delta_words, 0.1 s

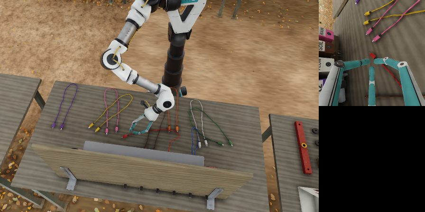R -84 1364 673, -65 71 -29, 64 71 29, 14, tips 0 -13 200, 11 7 200, -13 7 199. Base. Camera 1426, 5 85 53, 100 -5 0

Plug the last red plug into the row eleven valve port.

R left 25 down 27 near 8 tipaway 0 close 1t500500500i500500500m502499500 B500500500
